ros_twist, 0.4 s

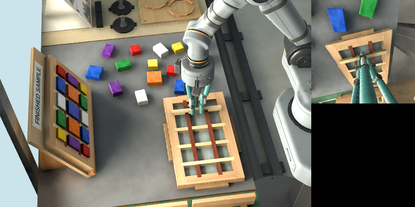R 370 -156 41, 0 14 -99, -87 -49 -7, 19. Base. Camera 589 786 1351, -5 -60 -80, -99 12 -2

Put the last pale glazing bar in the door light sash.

twist: {linear: {x: -0.001, y: 0.009, z: -0.010}, angular: {x: -0.28, y: 0.00, z: -0.01}}
gripper: {position: 0.010}
cmd_vel: {linear: {x: 0.000, y: 0.000}, angular: {z: 0.000}}
